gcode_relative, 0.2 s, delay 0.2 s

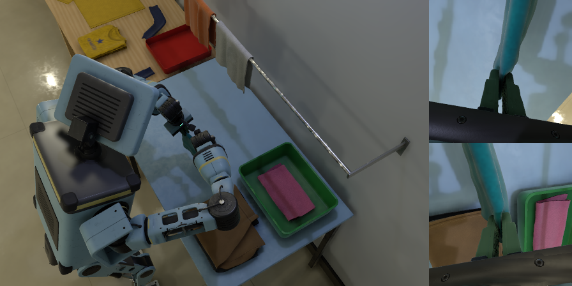R 496 -62 231, 27 5 -96, 95 15 27, 7. L 463 131 228, 26 3 -96, -95 -15 -27, 7. Base. Camera 51 -832 1730, 27 47 -84, 86 -51 -1

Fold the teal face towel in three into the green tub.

T1 G91 G1 X-4.2 Y-21.2 Z4.8 A0.0 B-1.4 C1.7 S4.7
T2 G91 G1 X-10.1 Y-22.7 Z4.5 A0.2 B-1.1 C2.2 S4.7
